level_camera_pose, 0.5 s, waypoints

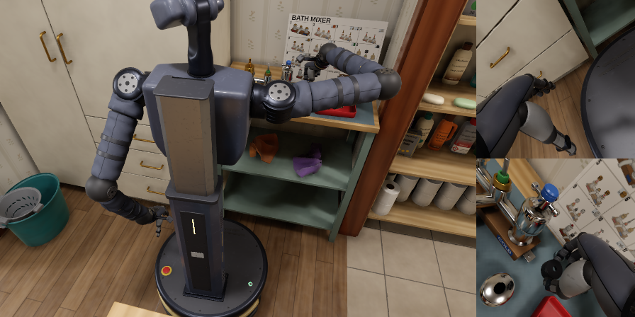R 317 743 1275, 0 100 0, -15 0 99, 17, tips 17 26 124, 14 70 125, 7 45 62, -10 43 56, -22 42 50. L -334 1263 902, 0 100 0, -16 0 -99, 96, tips 15 12 123, 21 -106 124, 4 -106 125, -13 -107 122, -28 -104 102. Base. Camera 1673, 1 68 73, 100 -1 0
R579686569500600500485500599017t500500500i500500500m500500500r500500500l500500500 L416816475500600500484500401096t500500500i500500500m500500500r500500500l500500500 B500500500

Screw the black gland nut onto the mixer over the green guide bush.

R575659570500600500484500599002t500518495i503482495r500499500
